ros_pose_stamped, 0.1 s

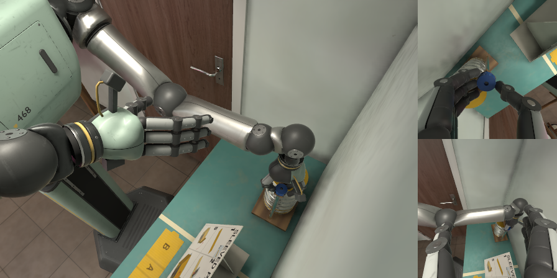R 471 -1 646, 35 82 -45, 93 -33 12, 126, tips 0 -75 145, 23 74 147, 0 74 147, -23 74 147. L 703 110 283, 2 -1 -100, -89 -45 -1, 30, tips 0 22 144, 23 -21 146, 0 -25 146, -23 -21 146. Base. Camera 657 -249 988, -25 53 -81, 94 35 -6
right_pose: {position: {x: 0.4714, y: -0.0007, z: 0.6465}, orientation: {x: -0.676, y: -0.516, z: -0.458, w: 0.258}}
right_gripper: {position: 0.1261}
right_thumb: {thumb_x: 0.0000, thumb_y: -0.0753, thumb_z: 0.1451}
right_index: {index_x: 0.0230, index_y: 0.0736, index_z: 0.1467}
right_middle: {middle_x: 0.0000, middle_y: 0.0736, middle_z: 0.1467}
right_ring: {ring_x: -0.0230, ring_y: 0.0736, ring_z: 0.1467}
left_pose: {position: {x: 0.7030, y: 0.1099, z: 0.2827}, orientation: {x: -0.852, y: 0.523, z: -0.008, w: 0.001}}
left_gripper: {position: 0.0303}
left_thumb: {thumb_x: 0.0000, thumb_y: 0.0225, thumb_z: 0.1437}
left_index: {index_x: 0.0230, index_y: -0.0212, index_z: 0.1458}
left_middle: {middle_x: 0.0000, middle_y: -0.0255, middle_z: 0.1462}
left_ring: {ring_x: -0.0230, ring_y: -0.0209, ring_z: 0.1456}
base: {forward: 0.0000, left: 0.0000, turn_left: 0.000}

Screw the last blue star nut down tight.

right_pose: {position: {x: 0.4714, y: -0.0005, z: 0.6465}, orientation: {x: -0.676, y: -0.517, z: -0.459, w: 0.257}}
left_pose: {position: {x: 0.7037, y: 0.1109, z: 0.2836}, orientation: {x: -0.709, y: 0.705, z: -0.008, w: 0.004}}
left_gripper: {position: 0.0136}
left_thumb: {thumb_x: 0.0000, thumb_y: 0.0005, thumb_z: 0.1347}
left_index: {index_x: 0.0230, index_y: -0.0112, index_z: 0.1428}
left_middle: {middle_x: 0.0000, middle_y: -0.0135, middle_z: 0.1432}
left_ring: {ring_x: -0.0230, ring_y: -0.0109, ring_z: 0.1426}
base: {forward: 0.0001, left: 0.0000, turn_left: 0.000}
